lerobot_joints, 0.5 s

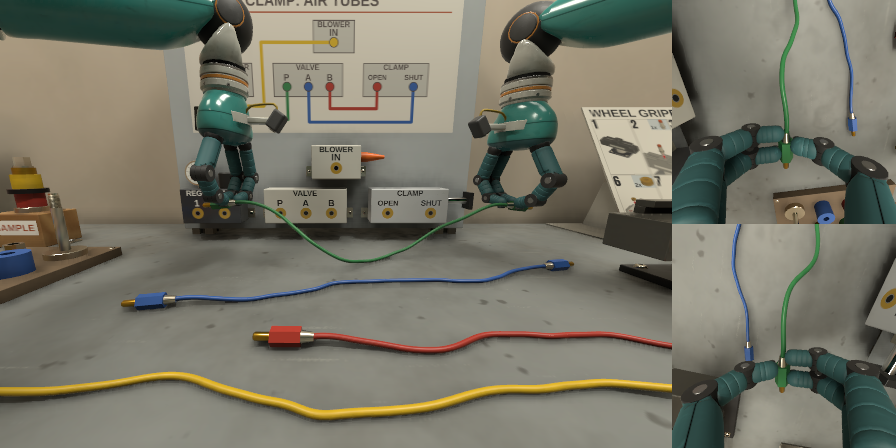R joints 108 66 -74 80 97 -93 22, 586 -267 78, -1 -2 -100, 96 29 -2, 7, tips 0 -14 130, 12 9 131, -12 10 131. L joints 107 53 -65 83 93 -101 47, 559 153 85, -5 4 -100, -99 13 6, 7, tips 0 15 130, 12 -8 130, -12 -10 131. Torso joints 405. Base. Head 0 12. Camera 192 0 137, 98 0 -21, 0 -100 0
{"right_j1.pos": 108.1, "right_j2.pos": 66.1, "right_j3.pos": -74.4, "right_j4.pos": 80.2, "right_j5.pos": 97.0, "right_j6.pos": -92.6, "right_j7.pos": 21.7, "right_grip.pos": 5, "right_thumb_x.pos": 0.0, "right_thumb_y.pos": -14.2, "right_thumb_z.pos": 129.7, "right_index_x.pos": 11.5, "right_index_y.pos": 9.1, "right_index_z.pos": 130.7, "right_middle_x.pos": -11.5, "right_middle_y.pos": 10.2, "right_middle_z.pos": 130.8, "left_j1.pos": 106.8, "left_j2.pos": 52.7, "left_j3.pos": -65.2, "left_j4.pos": 82.8, "left_j5.pos": 93.2, "left_j6.pos": -101.4, "left_j7.pos": 46.7, "left_grip.pos": 5, "left_thumb_x.pos": 0.0, "left_thumb_y.pos": 14.7, "left_thumb_z.pos": 129.5, "left_index_x.pos": 11.5, "left_index_y.pos": -8.1, "left_index_z.pos": 130.4, "left_middle_x.pos": -11.5, "left_middle_y.pos": -9.8, "left_middle_z.pos": 130.9, "t1.pos": 405.2, "forward.pos": 0.0, "left.pos": 0.0, "turn_left.pos": 0.0, "pan.pos": 0.1, "tilt.pos": 12.0}

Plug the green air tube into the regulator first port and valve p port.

{"right_j1.pos": 109.4, "right_j2.pos": 60.0, "right_j3.pos": -68.6, "right_j4.pos": 90.4, "right_j5.pos": 96.8, "right_j6.pos": -85.0, "right_j7.pos": 16.2, "right_grip.pos": 0, "right_thumb_x.pos": 0.0, "right_thumb_y.pos": -5.0, "right_thumb_z.pos": 124.7, "right_index_x.pos": 11.5, "right_index_y.pos": 2.8, "right_index_z.pos": 126.6, "right_middle_x.pos": -11.5, "right_middle_y.pos": 2.2, "right_middle_z.pos": 126.8, "left_j1.pos": 105.4, "left_j2.pos": 59.8, "left_j3.pos": -62.1, "left_j4.pos": 86.5, "left_j5.pos": 92.9, "left_j6.pos": -100.5, "left_j7.pos": 22.4, "left_grip.pos": 0, "left_thumb_x.pos": 0.0, "left_thumb_y.pos": 6.7, "left_thumb_z.pos": 125.5, "left_index_x.pos": 11.5, "left_index_y.pos": -2.1, "left_index_z.pos": 127.4, "left_middle_x.pos": -11.5, "left_middle_y.pos": -2.8, "left_middle_z.pos": 127.9, "t1.pos": 405.9, "forward.pos": 0.0, "left.pos": -0.2, "turn_left.pos": 0.0, "pan.pos": 0.1, "tilt.pos": 12.0}
